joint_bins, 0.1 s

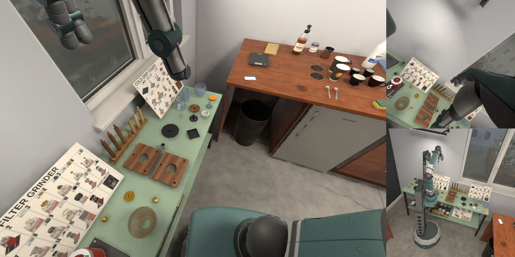R joints -69 -18 64 97 0, 144 262 802, -1 0 -100, 36 93 0, 96, tips 15 -12 123, 21 106 124, 4 106 125. Torso joints 719. Base. Head 7 52. Camera 16 182 865, 62 8 -78, 12 -99 0

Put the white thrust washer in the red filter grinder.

129 128 128 128 127 255 128 128 128 128 128 128 128 128 128 128 104 128 128 128 128
